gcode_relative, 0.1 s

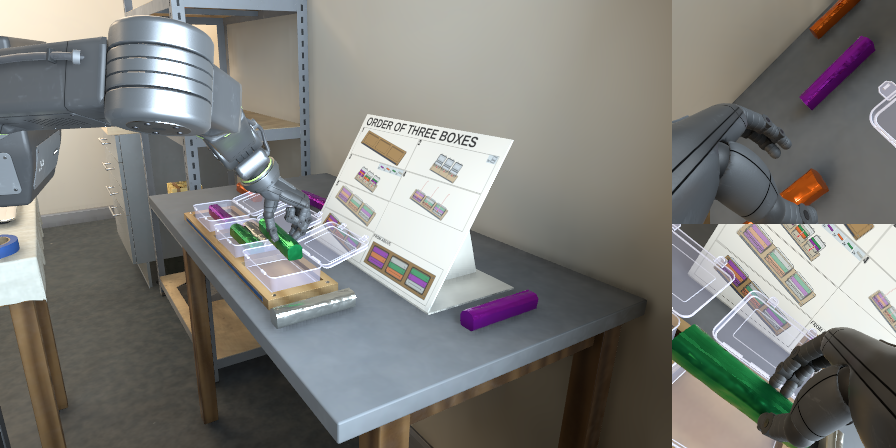R 491 -101 95, -3 9 -100, 98 18 -1, 22, tips 13 19 104, 20 54 105, 6 53 105, -8 35 47, -18 35 43. L 517 438 96, -1 -1 -100, -98 -18 1, 54, tips 12 -6 105, 20 -72 106, 5 -73 105, -8 -33 55, -18 -33 50. Base. Camera 306 -917 391, 30 90 -32, 95 -32 -1

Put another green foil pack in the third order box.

T1 G91 G1 X0.0 Y0.0 Z0.0 A0.0 B0.0 C0.0 S7.2
T2 G91 G1 X2.9 Y13.5 Z-3.3 A-0.1 B-0.2 C0.3 S54.2
